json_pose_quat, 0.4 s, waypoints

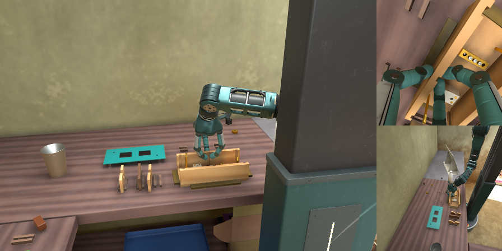R 237 192 53, 5 -2 -100, -100 -1 -5, 14, tips 0 -19 152, 11 7 150, -11 6 151. Base. Camera -621 358 534, 91 -11 -39, -13 -99 -3
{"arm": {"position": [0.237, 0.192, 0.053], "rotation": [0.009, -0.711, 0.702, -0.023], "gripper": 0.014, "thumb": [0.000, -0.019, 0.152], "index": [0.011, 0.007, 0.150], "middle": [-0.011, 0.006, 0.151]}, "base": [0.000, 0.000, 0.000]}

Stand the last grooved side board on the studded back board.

{"arm": {"position": [0.237, 0.192, 0.054], "gripper": 0.026, "thumb": [0.000, -0.026, 0.152], "index": [0.019, 0.011, 0.151], "middle": [-0.019, 0.011, 0.151]}}
